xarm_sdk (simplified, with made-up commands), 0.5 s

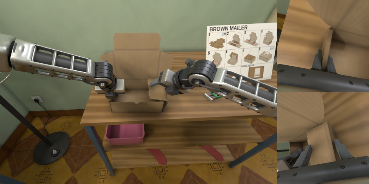R 525 -94 77, 58 40 -71, 1 -87 -49, 65. L 539 110 26, 50 0 -87, 1 -100 0, 9. Base. Head 0 42. Camera 122 0 411, 74 0 -67, 0 -100 0
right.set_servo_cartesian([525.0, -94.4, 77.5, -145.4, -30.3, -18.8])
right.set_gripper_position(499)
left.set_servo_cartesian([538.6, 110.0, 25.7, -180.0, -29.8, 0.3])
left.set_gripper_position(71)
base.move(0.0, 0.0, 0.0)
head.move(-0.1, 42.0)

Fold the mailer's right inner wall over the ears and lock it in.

right.set_servo_cartesian([536.1, -92.8, 48.1, -170.3, -32.4, -5.1])
right.set_gripper_position(369)
left.set_servo_cartesian([540.6, 110.6, 19.5, -180.1, -31.8, 0.1])
left.set_gripper_position(0)
